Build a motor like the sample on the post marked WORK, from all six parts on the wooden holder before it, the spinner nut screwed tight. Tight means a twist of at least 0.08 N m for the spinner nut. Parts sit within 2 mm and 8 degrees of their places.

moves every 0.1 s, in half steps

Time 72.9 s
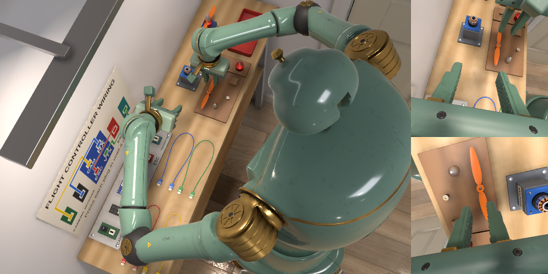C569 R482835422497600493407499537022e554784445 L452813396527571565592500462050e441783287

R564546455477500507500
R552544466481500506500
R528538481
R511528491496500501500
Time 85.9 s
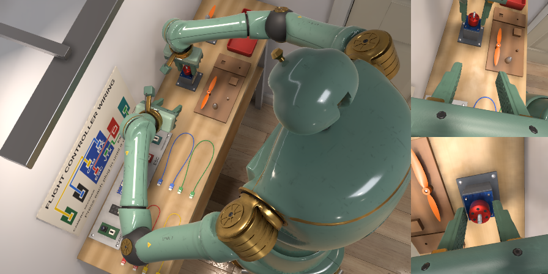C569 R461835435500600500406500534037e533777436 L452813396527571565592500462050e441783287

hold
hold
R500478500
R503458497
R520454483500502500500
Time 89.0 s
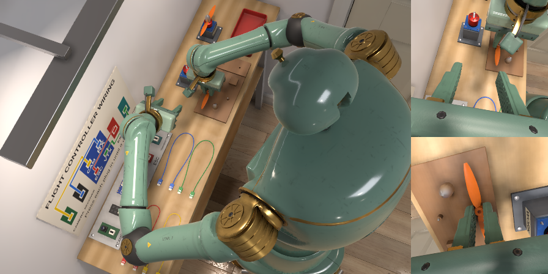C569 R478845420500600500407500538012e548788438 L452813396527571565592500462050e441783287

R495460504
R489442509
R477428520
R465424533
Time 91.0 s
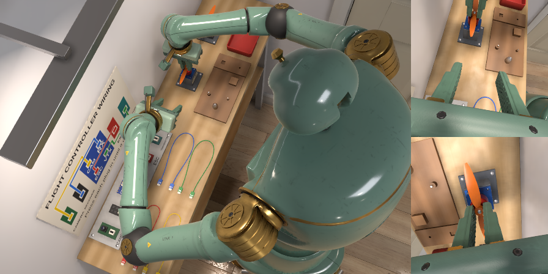C569 R461831435500600500406500534012e533776438 L452813396527571565592500462050e441783287

R500514500
hold
hold
hold
R500502500500500500514 L501504507504500499500
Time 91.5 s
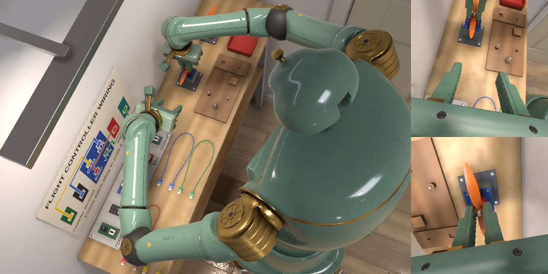C569 R461832435500600500406500534012e533776437 L452813396527571565592500462050e441783288

R502498499500500500510 L502510514509500495500
R505476496500498500500 L501516523515500493500
R512458490500496500500 L501522528519500491500
R539470466500488500500 L502524533522500492500
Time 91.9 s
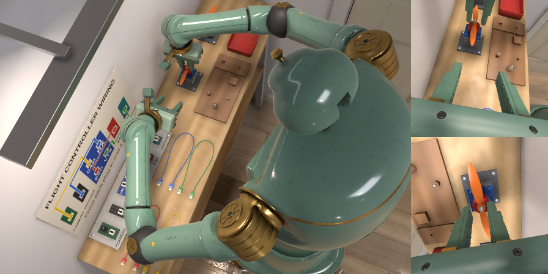C569 R462827434500600500405500532022e534775439 L452816401531562572592499461050e445788289

R567494443500480500508e552524521 L503524534522498492500
R571516439499474498500e552534511 L504524536523498490500
R562532446499468498500 L502526536525498492500
R552546456499464498500 L499526533522498492500
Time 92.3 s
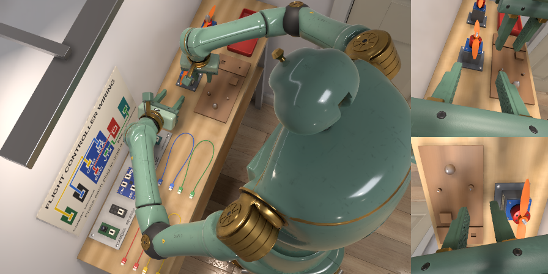C569 R476830422499600500401499513030e545781442 L452822409534546582592500462050e452796293

R542550463499464498500 L501522528519498491500
R533544471499470498500 L501516523516498494500
R523532480499480498500 L502510514510498497500
R512516490500490500500 L501504507506500498500
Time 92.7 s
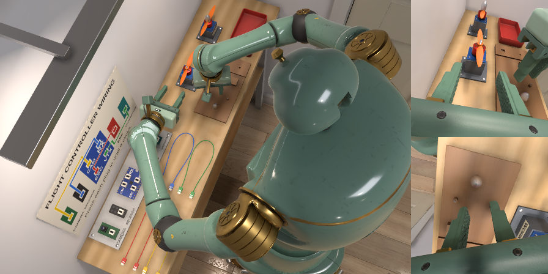C569 R483839415500600500400500491030e551787440 L453826414536535587593499462050e458800298

hold
hold
hold
hold
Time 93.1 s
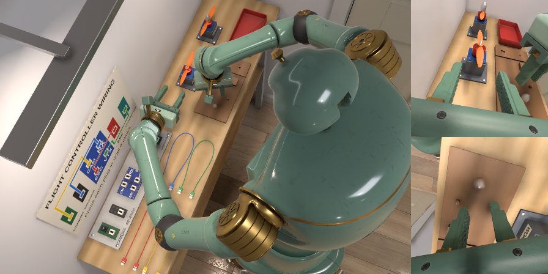C569 R484840415500600500401500490030e552788440 L452826414536534587592499462050e459800298

R497500481
R497504466
R497516466
R498526473
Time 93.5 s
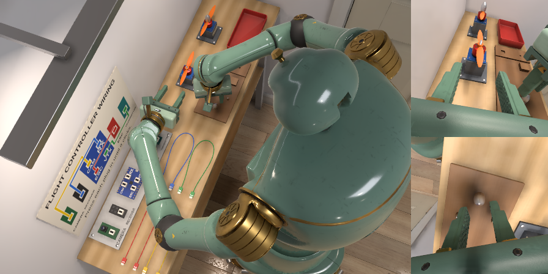C569 R483841409500600500401500490030e550789438 L452826414536534587593499462050e459800298

R498532486
R500532494
R502520499
R501510502
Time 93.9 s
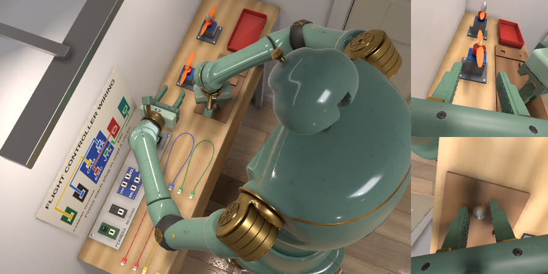C569 R483848408500600500401500490030e550792435 L452826414536534587593499462050e459800298

hold
hold
R502498499500500500481
hold
hold
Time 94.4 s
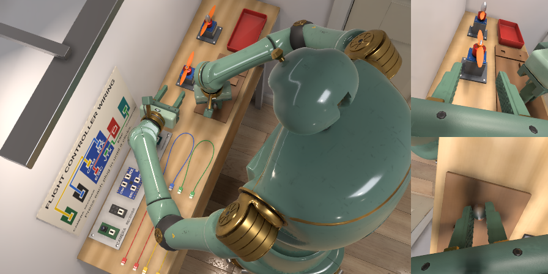C569 R483848408500600500401500490017e550792435 L452826414536534587593499462050e459800298

hold
hold
R500500500500500500493
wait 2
R500490500
R498480501
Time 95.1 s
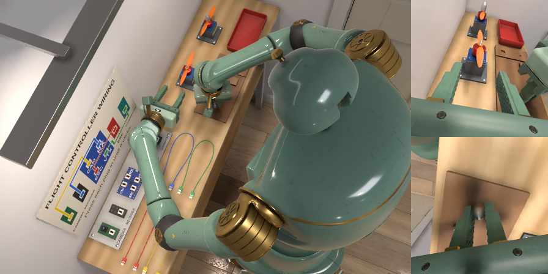C569 R482847408500600500401500490017e550792435 L452826414536534587593499462050e459800298

R494462508500496500500
R486444517500490500500
R472432535500482500500
R457428551499474498500e468460515 L501500502500500500496
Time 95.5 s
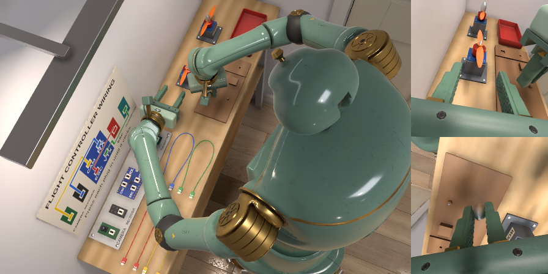C569 R478834414500600500402500479017e546786439 L453826414536534587593499462050e459800298

R450430559499470498500 L506506516
R449438560500468500500 L514512535
R448454566501468502500 L523520554
R448472566500468503500 L526524564
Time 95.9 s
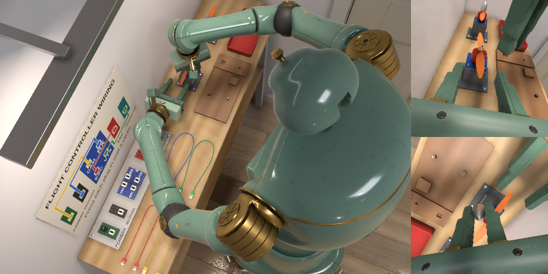C569 R466822428501600500410500456017e538777440 L456830423536534587592499462046e461801306

R458488552500472503500 L523522554
R470496536501480502500 L517516538
R486498517 L509506519
R497500505501498502500
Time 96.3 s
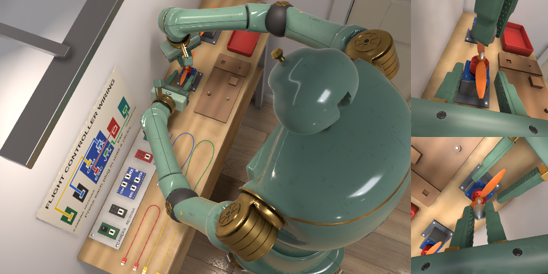C569 R461821435500600500416500445017e533774438 L459832431536534587592499462046e465800316

hold
hold
R502518499 L503502510
R502532499 L508504522500498503500
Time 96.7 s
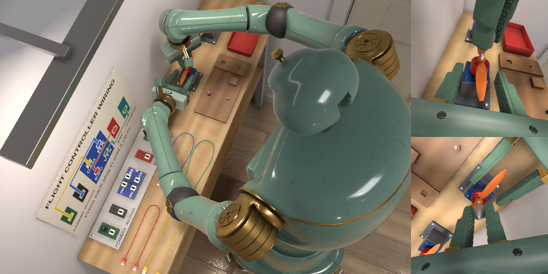C569 R461824435500600500417500445017e533775438 L460833432536534587593499462046e466800317

R503528500 L510504523
R502516499 L510504521
R502512499 L507504518
R502512499 L505504515
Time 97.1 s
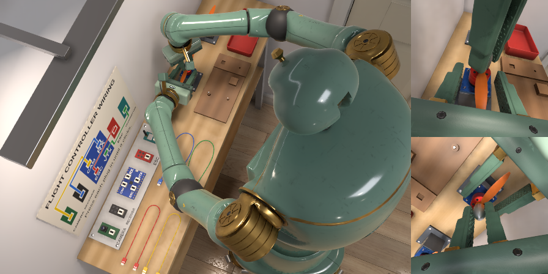C569 R461828435500600500416500445017e533777437 L461834437535534587593500463046e468799322

hold
hold
R500504500
hold
